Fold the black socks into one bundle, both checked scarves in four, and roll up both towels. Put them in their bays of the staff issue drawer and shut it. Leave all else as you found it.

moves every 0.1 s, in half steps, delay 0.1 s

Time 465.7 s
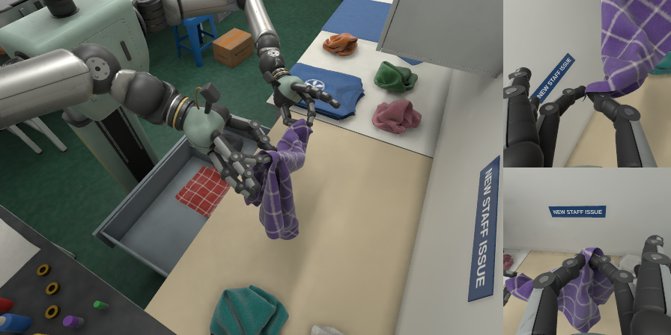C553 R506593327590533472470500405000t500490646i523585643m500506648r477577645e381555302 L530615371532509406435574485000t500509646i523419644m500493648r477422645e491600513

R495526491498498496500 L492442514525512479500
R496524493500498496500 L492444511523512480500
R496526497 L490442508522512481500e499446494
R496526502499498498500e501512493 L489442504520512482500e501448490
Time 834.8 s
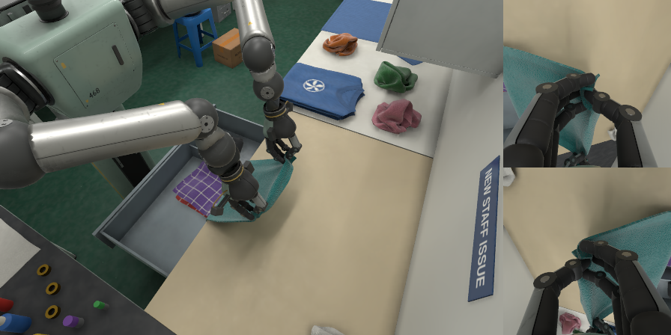C553 R498659334530595490417531547001t500495643i523499643m500514648r477498642e412570310 L522659377525595481585469456002t500505642i523501642m500486647r477496644e490571461

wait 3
R497472499497500495500 L498470501497500495500
R499444498494500489500 L499444498494498489500
R498432496493500488500 L499432498493498488500
R498436496493500488500 L499436498494500489500
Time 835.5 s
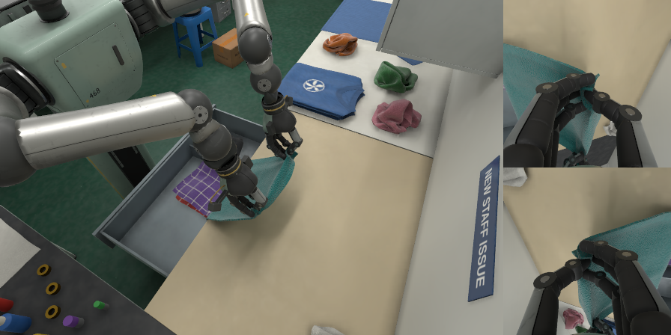C553 R498652334534593488419536546001t500495643i523499643m500514648r477498642e410567310 L522651377529593479583464458002t500505642i523501642m500486647r477496644e489568463

R504440495494500489500 L504440495494500489500
R508442494494502489500 L509442495493498488500e489472506
R507446492493502488500 L509446495493498488500e488472504
R508446494493500488500 L508446494493500488500
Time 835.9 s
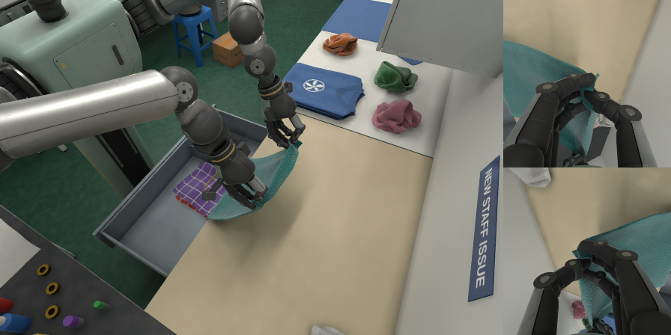C553 R500639332542589483422545545001t500495643i523499643m500514648r477498642e406561309 L524638376537589475580455460002t500505642i523501642m500486647r477496644e487562466

R508450494493500488500 L508450494494500489500
R510452493493502488500 L511452494494500489500
R510456493493502488500 L512454493493500488500
R511458492494500489500 L512458493493498488500
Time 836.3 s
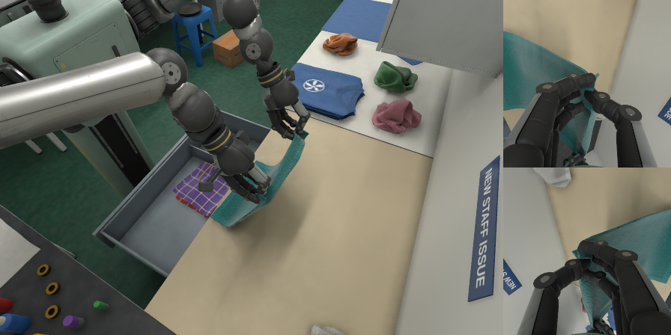C553 R503628330550584479427554543001t500495643i523499643m500514648r477498642e403557309 L526628374544585471576447462002t500505642i523501642m500486647r477496644e485557468

R513460491494500489500 L514460492494498489500
R518458491494500489500 L518460491496500488500
R519460490495500491500 L521460489496500488500
R523460488495502491500 L525460487495500491500
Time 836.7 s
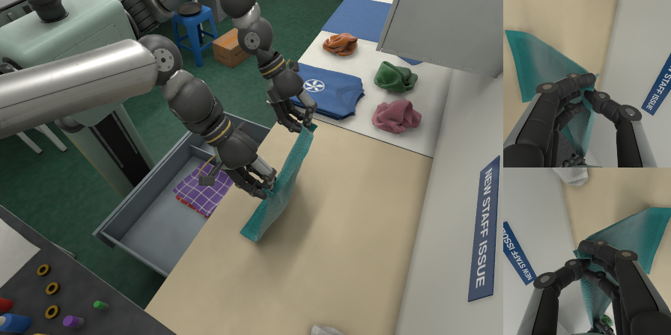C553 R506620328556579476431561540001t500495643i523499643m500514648r477498642e402554310 L530619372551580468572440465002t500505642i523501642m500486647r477496644e484555468

R527460483495502491500 L528460485495500491500
R529462482495500491500 L530464484495498491500
R531466481494500489500 L532466483494498489500
R531470481494502489500 L532468483494500489500
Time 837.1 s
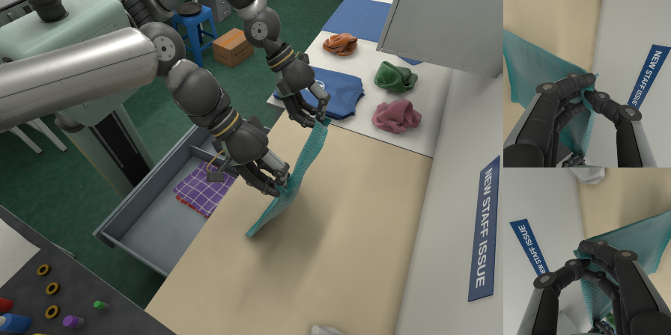C553 R513612325560575473436566539001t500495643i523499643m500514648r477498642e403553312 L537611368556575466568434468001t500505642i523501642m500486647r477496644e483553466

R532474483495502491500 L532472483494500489500
R530478484495500491500e511498512 L531478486495500491500
R527484483494500489500 L531486486495498491500
R526488484495500491500 L526490486495498491500e500502484
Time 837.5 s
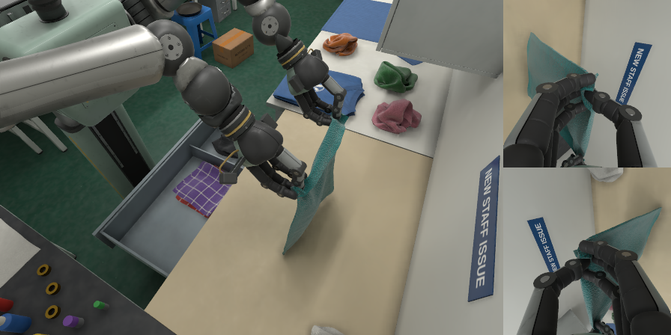C553 R521607321565569470441572536001t500495643i523499643m500514648r477498642e405552314 L545606364561570463563429470001t500505642i523501642m500486647r477496644e483553463

R526496484496500493500 L526494484496500493500e500504484
R526500484497502495500t500518489 L526496486497500495500
R526504486498502496500 L529504487497500495500
R528504485498500496500 L530504484
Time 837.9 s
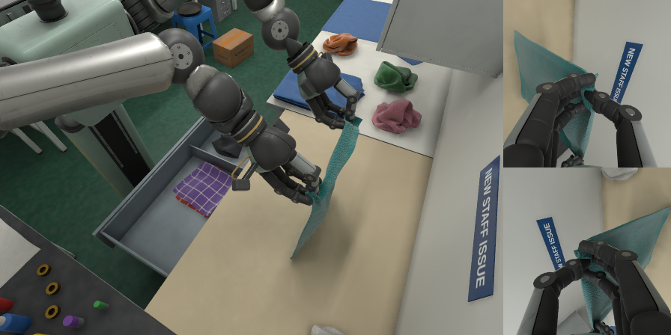C553 R527606317568566468444575535001t500495643i523499643m500514648r477498642e407553315 L551605361565566462560425472001t500505642i523502642m500486647r477496644e483553460

R528506485498500496500 L528506485498500496500
R525506482498500496500 L525504487498500496500
R522506486497500495500 L521506489497500495500
R517506489 L518508491
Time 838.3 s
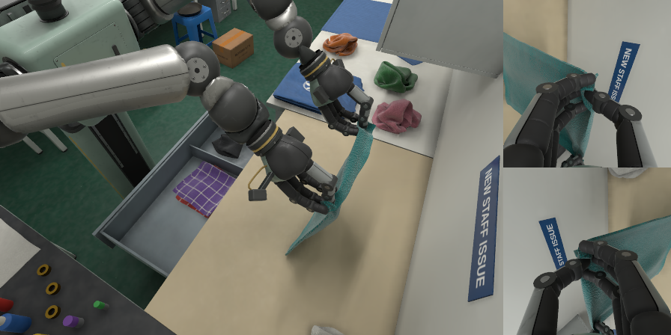C553 R534608313569564467446577534001t500495643i523499643m500514648r477498642e411556317 L558607357566564461558423473001t500505642i523502642m500486647r477496644e483556456

R512508493498500496500 L512508493498500496500
R506508494498500496500 L507508496498500496500
R500510500 L500510500
R493512504501500502500 L493510504501500502500
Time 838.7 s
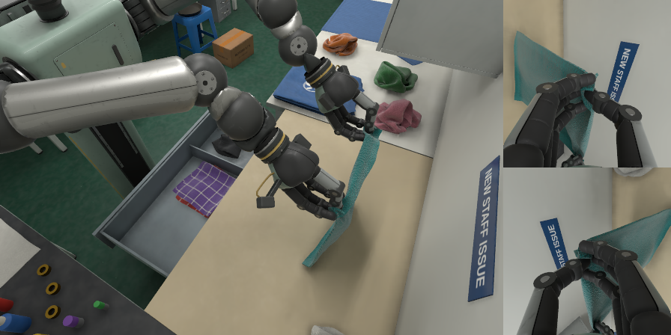C553 R537610312571562466447579533001t500495643i523499643m500514648r477498642e412558318 L561609356568562460557422474001t500505642i523502642m500486647r477496644e484558454

R486514508 L489514508
R481516508502500504500 L482516509501500502500
R480520509 L479520511502500504500
R477520512501500502500 L477520512
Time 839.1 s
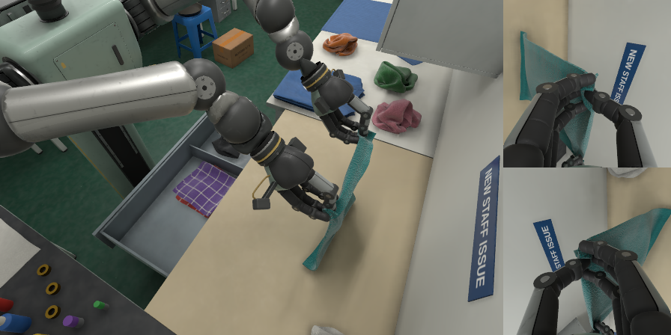C553 R534614313570564467446577534001t500495643i523499643m500514648r477498642e412559316 L558613357566564461558423473001t500505642i523502642m500486647r477496644e485559456

R475522513502500504500 L475524513502500504500
R474524514502500504500 L474524514502500504500
R474524514502500504500 L474524514502500504500
R475524513502500504500 L474526514502500504500
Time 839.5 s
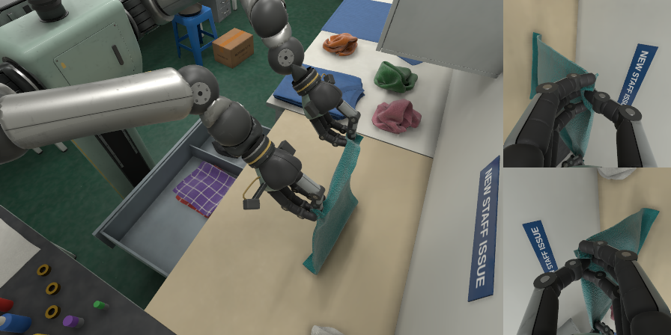C553 R529619316568566468444575535001t500495643i523499643m500514648r477498642e410560314 L553618360565566462560425472001t500505642i523502642m500486647r477496644e486560459

R475526513503500505500 L474526514503500505500
R474528514504500507500 L474526514504500507500e500502500
R470528516505500509500 L472528515505500509500
R472526515505498509500e499502498 L472526515505500509500
